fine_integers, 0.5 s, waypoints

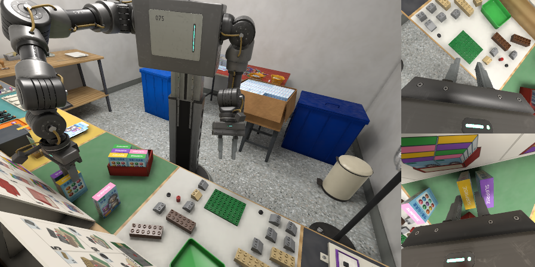R 598 -209 96, 0 0 -100, -28 -96 0, 30. L 423 286 159, 57 13 -81, 23 -97 0, 36. Base. Camera 935 256 592, -81 -11 -57, -20 98 8
59810,-20856,9590,31063,-4429,-51,2992,42279,28650,15855,-29047,-3476,-9423,3631,0,0,0

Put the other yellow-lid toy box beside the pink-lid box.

59808,-20847,9644,31067,-4433,-28,2841,42268,28644,15859,-29047,-3476,-9425,3631,-1,1,1
